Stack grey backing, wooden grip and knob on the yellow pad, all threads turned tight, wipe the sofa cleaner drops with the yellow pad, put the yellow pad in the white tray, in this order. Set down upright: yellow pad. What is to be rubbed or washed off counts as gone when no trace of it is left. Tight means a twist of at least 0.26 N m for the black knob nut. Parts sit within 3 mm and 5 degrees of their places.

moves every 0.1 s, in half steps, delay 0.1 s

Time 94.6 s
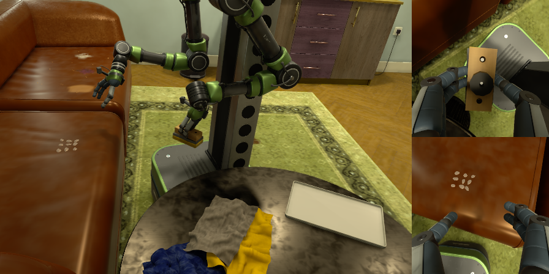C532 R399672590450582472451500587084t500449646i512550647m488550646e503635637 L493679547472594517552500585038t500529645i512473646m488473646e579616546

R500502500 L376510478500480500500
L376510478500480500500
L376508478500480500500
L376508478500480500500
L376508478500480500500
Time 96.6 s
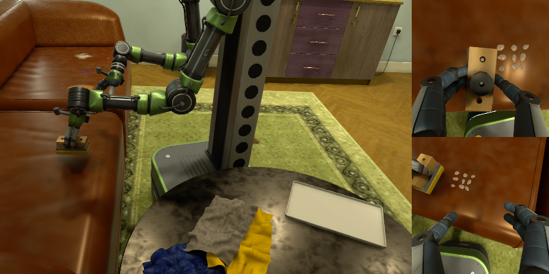C532 R399672590450582472452500587084t500449646i512550647m488550646e503635637 L381688528470595499493499600038t500529645i512473646m488473646e482629524

L466542506
L485548514
L494544529
L494534545
L492518560
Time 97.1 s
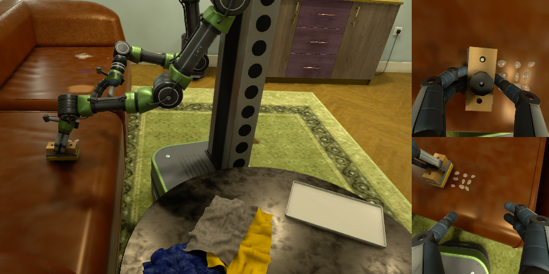C532 R399672590450582472451500587084t500449646i512550647m488550646e503635637 L374697531469595497489499599038t500528645i512473646m488473646e477626525

L495516576
L495516583
L496514586
L496514586t500472489i500528490m500526491
L497512587t500474490
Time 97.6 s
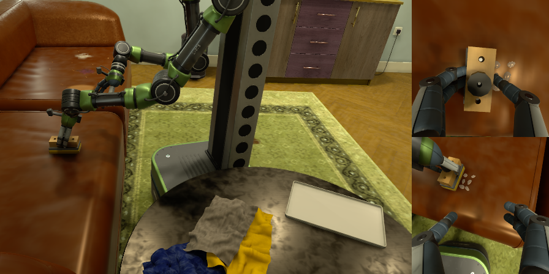C532 R399672589450582472451500587084t500449646i512550647m488550646e503635637 L371697547468595497489500599038t500526645i512471646m488471646e474625531

L496512586
L496512586
L496512586
L497512584
L498510571
